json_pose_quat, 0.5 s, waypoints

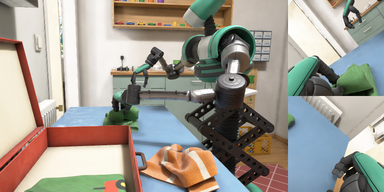R 432 -194 142, -1 0 -100, 100 1 -1, 34, tips 15 22 124, 21 71 125, 4 71 125, -13 71 122, -28 74 109. L 542 155 71, 12 -54 -83, -18 81 -56, 2, tips 16 -36 125, 22 -52 126, 8 -53 127, -13 -48 122, -28 -49 109. Base. Camera 578 1138 304, -12 -98 -17, -99 13 1
{"right": {"position": [0.432, -0.194, 0.142], "rotation": [0.003, -0.705, -0.710, 0.002], "gripper": 0.034, "thumb": [0.015, 0.022, 0.124], "index": [0.021, 0.071, 0.125], "middle": [0.004, 0.071, 0.125], "ring": [-0.013, 0.071, 0.122], "little": [-0.028, 0.074, 0.109]}, "left": {"position": [0.542, 0.155, 0.071], "rotation": [0.032, -0.102, 0.951, -0.289], "gripper": 0.002, "thumb": [0.016, -0.036, 0.125], "index": [0.022, -0.052, 0.126], "middle": [0.008, -0.053, 0.127], "ring": [-0.013, -0.048, 0.122], "little": [-0.028, -0.049, 0.109]}, "base": [0.000, 0.000, 0.000]}

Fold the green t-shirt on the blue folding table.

{"right": {"middle": [0.004, 0.072, 0.125], "ring": [-0.013, 0.072, 0.122]}, "left": {"position": [0.544, 0.163, 0.066], "rotation": [0.015, -0.095, 0.985, -0.145], "gripper": 0.000, "thumb": [0.021, -0.078, 0.101], "index": [0.019, -0.027, 0.113], "middle": [0.005, -0.038, 0.119], "ring": [-0.013, -0.047, 0.121]}}
